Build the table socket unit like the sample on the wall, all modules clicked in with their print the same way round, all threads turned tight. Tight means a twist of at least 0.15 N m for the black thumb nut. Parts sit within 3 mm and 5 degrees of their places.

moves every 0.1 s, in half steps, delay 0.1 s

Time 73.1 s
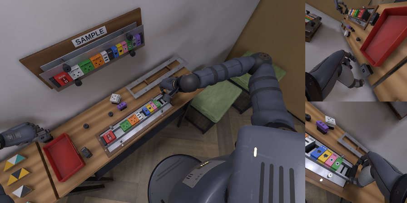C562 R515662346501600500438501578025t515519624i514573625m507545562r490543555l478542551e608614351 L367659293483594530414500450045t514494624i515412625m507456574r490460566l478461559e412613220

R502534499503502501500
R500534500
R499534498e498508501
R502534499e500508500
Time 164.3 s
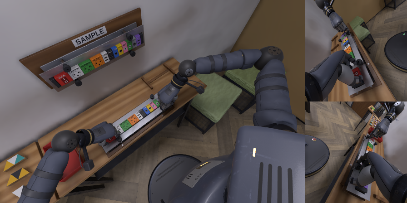C562 R516663329501600499421500439025t515517625i518572625m506544574r490541566l478539560e610604351 L453662288500600500421500439028t515482624i513420626m506457574r490460566l478461559e412616199

R482494537i497505500 L511506472i502501500
R497498536i497497500 L497506475i501503500
R512498530i498494500 L491502476i501506500
R523498521i499492500 L481500479i501508500
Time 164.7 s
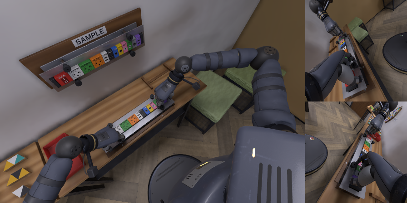C562 R513662335500600500421500439031t515517624i514584626m506544574r490541566l478539560e610605351 L455663282500600500421500439031t515482624i515416625m506457574r490460566l478461559e414616193

R528500511i501491499 L473500487i500510500
R527504498i502490499 L470498501i500510499
R525504488 L473496513i499508499
R519504482i501499500 L481496522
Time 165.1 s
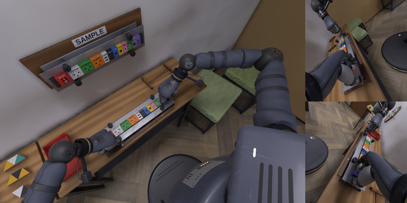C562 R519662337500600500420500440027t515517624i514575625m506543574r490541566l478539560e615606349 L450662281500600500420500439026t515482624i516426625m506457574r490460566l478461559e414616192

R510504477i500501501 L490496525i499498500
R505498468e506492498 L501496525i499496501
R496492463i500502500e500486500 L512496525
R480492471e481488505 L523498527i499494501e494496530
